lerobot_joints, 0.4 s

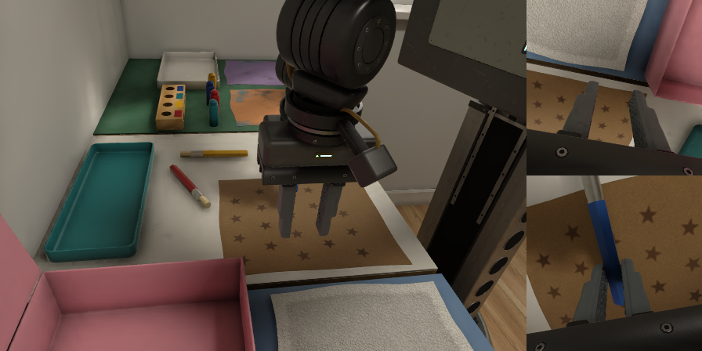R joints 104 -4 -118 98 -67 14 117, 450 -40 67, -6 -15 -99, -96 29 1, 16. L joints 111 19 -115 94 -71 19 57, 554 166 161, 0 0 -100, 96 -29 0, 34. Torso joints 680. Base. Camera 741 424 441, -37 -73 -57, -91 42 6
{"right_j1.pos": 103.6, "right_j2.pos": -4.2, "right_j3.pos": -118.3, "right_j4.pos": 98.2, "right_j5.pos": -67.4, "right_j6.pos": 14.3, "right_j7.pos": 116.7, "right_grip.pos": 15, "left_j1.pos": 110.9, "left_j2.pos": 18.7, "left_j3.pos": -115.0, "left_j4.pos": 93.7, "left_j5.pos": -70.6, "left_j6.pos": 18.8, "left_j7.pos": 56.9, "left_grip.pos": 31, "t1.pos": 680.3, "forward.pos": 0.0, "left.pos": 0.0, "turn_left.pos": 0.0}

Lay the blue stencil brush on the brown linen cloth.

{"right_j1.pos": 97.6, "right_j2.pos": -11.2, "right_j3.pos": -120.9, "right_j4.pos": 82.0, "right_j5.pos": -67.3, "right_j6.pos": 14.9, "right_j7.pos": 109.5, "right_grip.pos": 9, "left_j1.pos": 111.0, "left_j2.pos": 18.8, "left_j3.pos": -115.0, "left_j4.pos": 93.8, "left_j5.pos": -70.6, "left_j6.pos": 18.8, "left_j7.pos": 57.0, "left_grip.pos": 31, "t1.pos": 679.8, "forward.pos": 0.1, "left.pos": 0.0, "turn_left.pos": 0.0}
